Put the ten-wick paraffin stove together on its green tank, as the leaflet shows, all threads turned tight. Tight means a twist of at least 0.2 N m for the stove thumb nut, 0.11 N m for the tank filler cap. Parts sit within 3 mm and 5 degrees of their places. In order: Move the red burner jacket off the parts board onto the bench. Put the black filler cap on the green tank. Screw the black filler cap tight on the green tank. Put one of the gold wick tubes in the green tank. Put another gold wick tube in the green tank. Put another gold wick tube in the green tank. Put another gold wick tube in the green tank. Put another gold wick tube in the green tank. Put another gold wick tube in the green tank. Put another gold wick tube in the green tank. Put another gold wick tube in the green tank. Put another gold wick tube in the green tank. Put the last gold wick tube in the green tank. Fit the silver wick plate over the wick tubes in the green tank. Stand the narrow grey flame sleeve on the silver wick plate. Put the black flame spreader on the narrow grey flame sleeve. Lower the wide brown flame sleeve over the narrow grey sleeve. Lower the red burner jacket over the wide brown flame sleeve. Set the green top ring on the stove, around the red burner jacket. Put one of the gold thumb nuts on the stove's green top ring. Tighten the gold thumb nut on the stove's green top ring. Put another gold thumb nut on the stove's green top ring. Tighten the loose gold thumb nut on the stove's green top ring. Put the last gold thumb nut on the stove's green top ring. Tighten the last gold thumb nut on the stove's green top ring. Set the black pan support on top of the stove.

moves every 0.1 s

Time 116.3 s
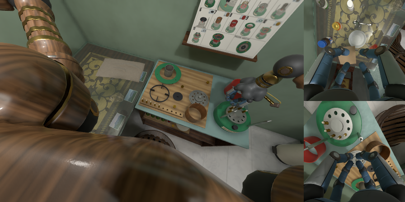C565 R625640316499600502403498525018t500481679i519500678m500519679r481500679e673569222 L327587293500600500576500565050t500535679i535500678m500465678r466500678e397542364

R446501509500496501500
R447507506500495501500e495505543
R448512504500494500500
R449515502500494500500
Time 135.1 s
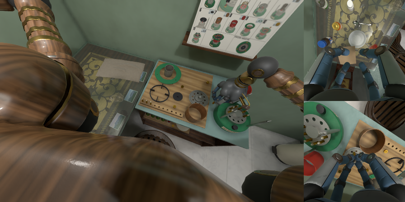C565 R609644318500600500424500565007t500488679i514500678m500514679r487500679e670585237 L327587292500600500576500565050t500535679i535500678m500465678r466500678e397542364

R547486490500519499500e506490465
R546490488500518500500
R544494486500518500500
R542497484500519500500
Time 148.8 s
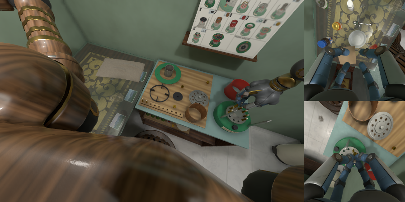C565 R633636309500600500557500582007t500488678i514500678m500514678r487500678e671580210 L327587292500600500576500565050t500535679i535500678m500465678r465500678e397542364

R538522470500502499500e491511459
R534527469e489513460
R528530472e489513466
R520532479e490514476
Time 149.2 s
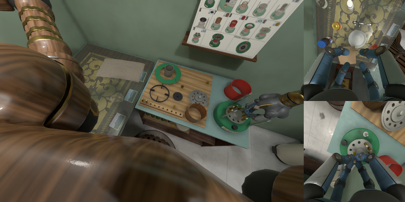C565 R649647296500600500559500581007t500488678i514500678m500514678r487500678e667586192 L327587293500600500576500565050t500535679i535500678m500465678r466500678e397542364

R511531488e493513487
R504527495
R501518499
R499507499500500500500
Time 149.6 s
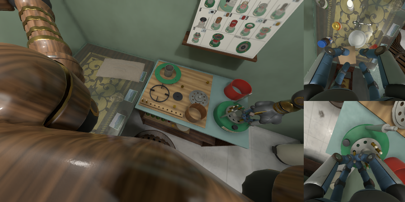C565 R654660292500600500559500581007t500488678i514500678m500514678r487500678e664591188 L327587293500600500576500565050t500535679i535500678m500465678r466500678e397542364

hold
R499499499
hold
hold
hold
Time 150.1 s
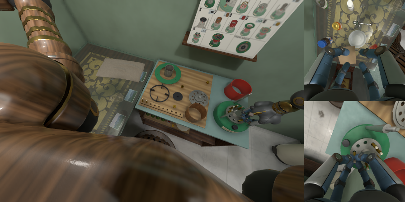C565 R654660292500600500559500581007t500488678i514500678m500514678r487500678e664591188 L327587293500600500576500565050t500535679i535500678m500465678r466500678e397542364

hold
hold
R499500500
hold
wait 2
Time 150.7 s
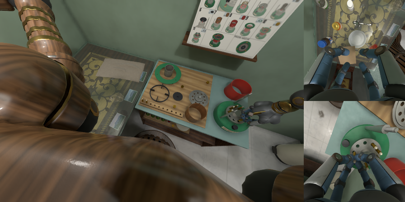C565 R653660292500600500559500581007t500488678i514500678m500514678r487500678e664591188 L327587293500600500576500565050t500535679i535500678m500465678r466500678e397542364

R500505498500500499500
R500510498500500498500i490501495r512500493
R499512498
R500511499
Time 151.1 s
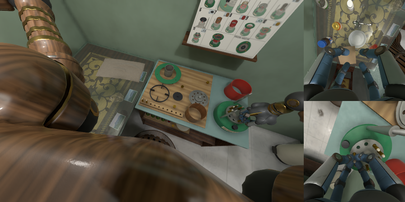C565 R653665292502600500559499581007t500488678i514500679m500514678r487500678e664593188 L327587293500600500576500565050t500535679i535500678m500465678r465500678e397542364

R500510499
R500509499
R500505499
hold
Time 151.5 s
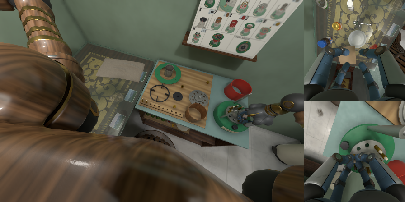C565 R653668292502600500559499581007t500488678i514500679m500514678r487500678e663595188 L327587293500600500576500565050t500535679i535500678m500465678r466500678e397542364

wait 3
Rt500504498i495500497m500494497r506500497
Rt500499500i499500500m500499500r501500500
Ri501500500m500501500r499500500
Rt500498500i502500500m500502500r498500500
Ri502500499m500502499r498500499
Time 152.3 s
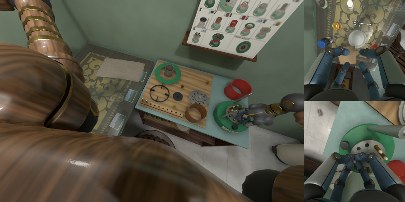C565 R653668292502600500559499581011t500485679i516500679m500516679r485500679e663595188 L327587293500600500576500565050t500535679i535500678m500465678r466500678e397542364

Rt500497500i503500500m500503500r497500500
Rm500503500r497500500
Rt500497500m500501500
Ri501500500
Ri501500500
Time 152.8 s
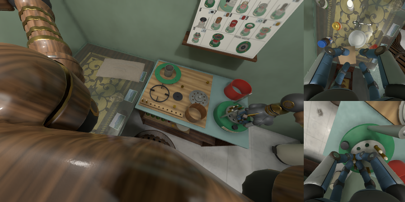C565 R653668292502600500559499581017t500482679i518500679m500519679r482500679e663595188 L327587293500600500576500565050t500535679i535500678m500465678r466500678e397542364

R499493499t500499500m500501500r499500500
R499480501
R494468509500501500500e509484513
R486463521500503500500e513482528
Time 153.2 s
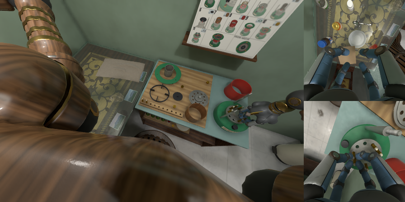C565 R653662292502600500559499581018t500481679i519500679m500519679r481500679e665591190 L327587293500600500576500565050t500535679i535500678m500465678r466500678e397542364

R481462529500504500500
R479462532500504501500
R474465531500504501500
R467470529500504501500e509483546
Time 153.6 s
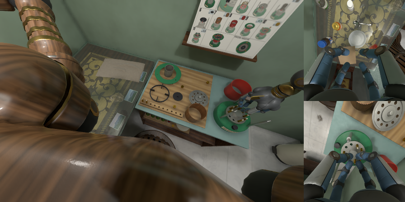C565 R643644307501600500564499577019t500481679i519500679m500519679r481500679e670585207 L327587293500600500576500565050t500535679i535500678m500465678r466500678e397542364

R460481525500504501500m500499500e509471544
R454495519500503500500e505478543
R450507512e500499538
R449516507e497512534
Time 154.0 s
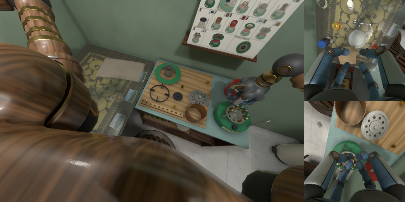C565 R624641316502600499568499574018t500481679i519500679m500519679r481500679e672578225 L327587292500600500576500565050t500535679i535500678m500465678r466500678e397542364

R449520504e496517532
R450520503e493518535
R450518504e491517539
R449516505e488517542
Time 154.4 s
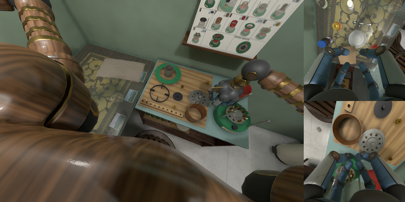C565 R601649318502600500568499574018t500481679i519500679m500519679r481500679e669585242 L327587292500600500576500565050t500535679i535500678m500465678r466500678e397542364

R448515506e486517544
R448513506e482515547
R448512506
R449511507
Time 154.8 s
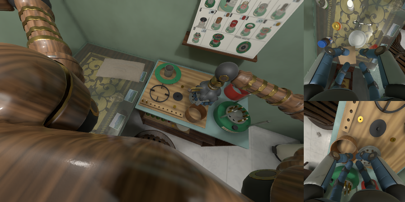C565 R578656322502600500567499574018t500481679i519500679m500519679r481500679e662592262 L327587292500600500576500565050t500535679i535500678m500465678r466500678e397542364

R449511507
R448511508e470514546
R448511508e467512545
R448510507e464513542
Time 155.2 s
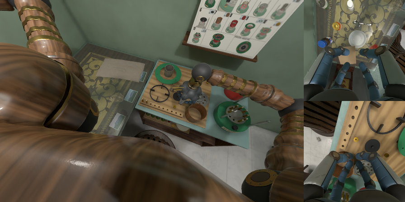C565 R558660325502600499567499574018t500481679i519500679m500519679r481500679e648598283 L327587292500600500576500565050t500535679i535500678m500465678r465500678e397542364

R448510507e462514539
R448511507e460512537
R448511507e458513534
R449510508e456511532
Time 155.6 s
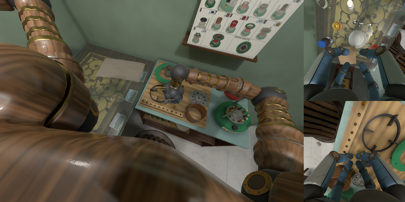C565 R532666329502600499567499574018t500481679i519500679m500519679r481500679e630604300 L328587292500600500576500565050t500535679i535500678m500465678r466500678e397542364

R449510507e455509529
R448510507e454509526
R448511508e453507524
R448511508e453506521
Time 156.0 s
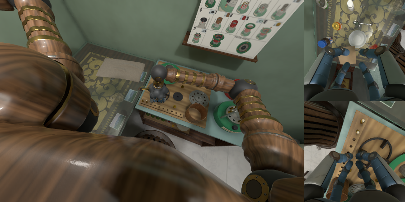C565 R509671333502600499567499574018t500481679i519500679m500519679r481500679e609607313 L328587292500600500576500565050t500535679i535500678m500465678r465500678e398541364

R454512505501503502500e457508515
R463516501501508502500
R476520499501508502500
R490521498501504501500
